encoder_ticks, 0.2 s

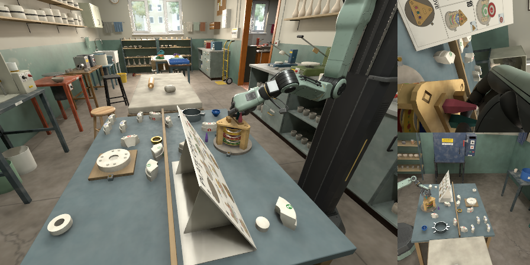R joints -17 -8 116 -44 -74 1, 514 -43 158, 4 -65 -75, 100 2 3, 2, tips 21 38 129, 25 65 131, 8 54 76, -13 51 67. Torso joints 768. Base. Camera 860 692 501, -19 -86 -48, -98 22 -1
1860,1953,3365,1548,1200,2057,2,21,38,129,25,65,131,8,54,76,-13,51,67,768,0,0,2048

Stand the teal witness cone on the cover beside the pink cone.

1860,1953,3365,1548,1200,2057,3,21,38,129,25,66,131,8,54,76,-13,51,67,768,0,0,2048
